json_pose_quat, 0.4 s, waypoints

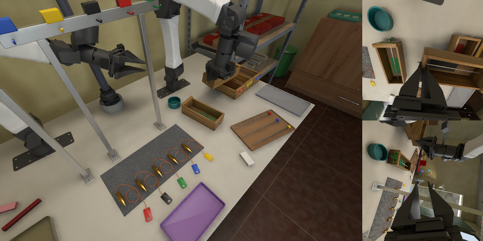R 132 130 998, 69 67 -27, 0 37 93, 24. L 240 371 901, -8 -1 -100, -1 100 -1, 7. Camera 650 -97 1301, -54 41 -74, 62 78 -2
{"right": {"position": [0.132, 0.130, 0.998], "rotation": [0.307, 0.207, 0.769, 0.521], "gripper": 0.024}, "left": {"position": [0.240, 0.371, 0.901], "rotation": [0.040, 0.006, -0.999, 0.007], "gripper": 0.007}}

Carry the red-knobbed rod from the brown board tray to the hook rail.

{"left": {"position": [0.228, 0.378, 0.901], "rotation": [0.024, -0.200, -0.979, 0.004], "gripper": 0.000}}
